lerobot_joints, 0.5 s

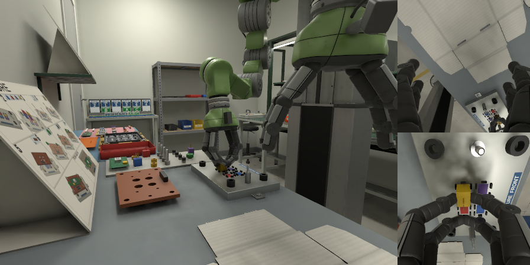R joints -37 -22 55 69 151 115 1, 370 73 50, 0 20 -98, -100 1 0, 13, tips 18 -14 146, 18 15 146, -18 4 142, -18 -5 142. L joints 32 -26 80 59 117 151 -128, 404 398 173, 0 0 -100, 83 -56 0, 126, tips 18 74 147, 18 -74 147, -18 -74 147, -18 74 147. Torso joints 767. Base. Camera 661 585 228, -38 -91 -16, -92 39 -1
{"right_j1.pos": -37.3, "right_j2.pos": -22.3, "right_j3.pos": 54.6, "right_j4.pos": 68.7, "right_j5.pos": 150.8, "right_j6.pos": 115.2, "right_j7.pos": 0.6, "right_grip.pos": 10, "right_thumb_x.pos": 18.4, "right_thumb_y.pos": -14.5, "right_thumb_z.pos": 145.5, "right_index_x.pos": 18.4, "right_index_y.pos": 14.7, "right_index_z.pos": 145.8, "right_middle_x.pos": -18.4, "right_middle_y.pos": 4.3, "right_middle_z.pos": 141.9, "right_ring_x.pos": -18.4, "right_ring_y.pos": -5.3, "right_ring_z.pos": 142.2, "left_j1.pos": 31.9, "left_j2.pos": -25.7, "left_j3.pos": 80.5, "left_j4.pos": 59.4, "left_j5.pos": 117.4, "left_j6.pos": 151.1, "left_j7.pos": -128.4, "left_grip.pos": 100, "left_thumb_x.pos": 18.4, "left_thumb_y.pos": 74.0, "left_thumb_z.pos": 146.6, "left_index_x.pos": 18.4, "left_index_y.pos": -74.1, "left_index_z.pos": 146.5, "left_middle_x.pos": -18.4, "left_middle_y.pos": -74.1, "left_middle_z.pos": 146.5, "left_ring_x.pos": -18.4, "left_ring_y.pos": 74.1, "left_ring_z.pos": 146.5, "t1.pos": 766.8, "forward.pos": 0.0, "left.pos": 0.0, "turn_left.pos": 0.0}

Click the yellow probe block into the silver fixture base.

{"right_j1.pos": -37.3, "right_j2.pos": -20.9, "right_j3.pos": 52.3, "right_j4.pos": 67.6, "right_j5.pos": 152.3, "right_j6.pos": 112.5, "right_j7.pos": 1.8, "right_grip.pos": 0, "right_thumb_x.pos": 18.4, "right_thumb_y.pos": 11.7, "right_thumb_z.pos": 131.3, "right_index_x.pos": 18.4, "right_index_y.pos": -23.9, "right_index_z.pos": 122.3, "right_middle_x.pos": -18.4, "right_middle_y.pos": -22.8, "right_middle_z.pos": 123.3, "right_ring_x.pos": -18.4, "right_ring_y.pos": 22.4, "right_ring_z.pos": 124.3, "left_j1.pos": 31.8, "left_j2.pos": -25.1, "left_j3.pos": 80.2, "left_j4.pos": 59.0, "left_j5.pos": 117.5, "left_j6.pos": 151.0, "left_j7.pos": -128.3, "left_grip.pos": 100, "left_thumb_x.pos": 18.4, "left_thumb_y.pos": 74.0, "left_thumb_z.pos": 146.6, "left_index_x.pos": 18.4, "left_index_y.pos": -74.1, "left_index_z.pos": 146.5, "left_middle_x.pos": -18.4, "left_middle_y.pos": -74.1, "left_middle_z.pos": 146.5, "left_ring_x.pos": -18.4, "left_ring_y.pos": 74.1, "left_ring_z.pos": 146.5, "t1.pos": 766.5, "forward.pos": 0.0, "left.pos": 0.0, "turn_left.pos": 0.0}
